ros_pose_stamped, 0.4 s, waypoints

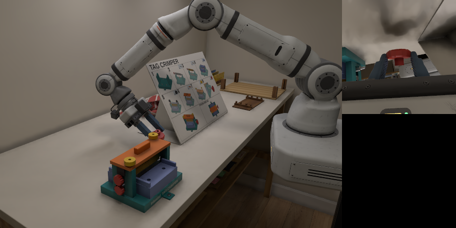R 534 148 58, -73 -1 -68, -12 -98 14, 45. Base. Camera 231 952 437, 28 -90 -34, -95 -31 2
pose: {position: {x: 0.5337, y: 0.1483, z: 0.0584}, orientation: {x: 0.912, y: -0.084, z: -0.399, w: 0.041}}
gripper: {position: 0.0452}
base: {forward: 0.0000, left: 0.0000, turn_left: 0.000}

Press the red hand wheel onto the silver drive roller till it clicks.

pose: {position: {x: 0.4895, y: 0.1529, z: 0.0583}, orientation: {x: 0.936, y: -0.218, z: -0.241, w: 0.137}}
gripper: {position: 0.0356}
